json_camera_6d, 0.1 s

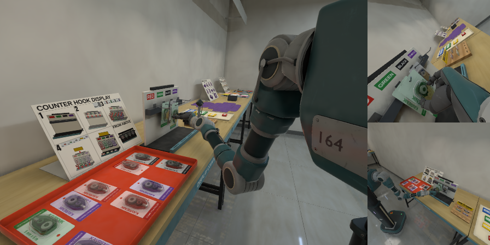R -38 -37 991, -90 -5 43, 42 -26 87, 23, tips 16 21 124, 16 73 125, 6 45 63, -10 43 56, -22 42 51. Base. Camera 400, 2 -96 -28
{"arm": {"position": [-0.038, -0.037, 0.991], "rotation": [-0.067, -0.965, -0.253, 0.423, -0.257, 0.869], "gripper": 0.023, "thumb": [0.016, 0.021, 0.124], "index": [0.016, 0.073, 0.125], "middle": [0.006, 0.045, 0.063], "ring": [-0.010, 0.043, 0.056], "little": [-0.022, 0.042, 0.051]}, "base": [0.000, 0.000, 0.000]}

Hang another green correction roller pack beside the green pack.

{"arm": {"position": [-0.060, -0.040, 1.000], "rotation": [-0.066, -0.965, -0.254, 0.424, -0.258, 0.868], "gripper": 0.008, "thumb": [0.018, 0.042, 0.119], "index": [0.018, 0.053, 0.120], "middle": [0.006, 0.045, 0.062], "ring": [-0.010, 0.044, 0.056], "little": [-0.021, 0.041, 0.051]}, "base": [0.000, 0.000, 0.000]}
